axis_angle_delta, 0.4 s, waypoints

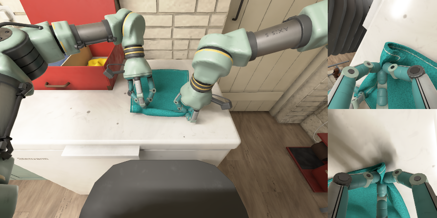R 427 -83 19, 17 10 -98, -56 83 -1, 6, tips 0 -13 140, 9 4 139, -9 4 138. L 437 70 53, -52 -12 -85, 34 88 -34, 1, tips 0 9 143, 8 -7 145, -5 -3 142. Base. Head 0 48. Camera 105 0 400, 66 0 -75, 0 -100 0

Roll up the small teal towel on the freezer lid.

right position: 0.0 0.0 0.0; rotation: 0.00 -1.00 0.02 2.2; gripper: 0.0; thumb: 0.0 0.9 -0.2; index: -1.2 -0.6 -0.5; middle: 1.3 -0.6 -0.5
left position: 0.0 0.1 0.0; gripper: 1.5; thumb: 0.0 -1.8 -1.2; index: -2.6 1.7 -2.2; middle: 2.0 1.2 -1.7
base: 0.0 0.0 0.0
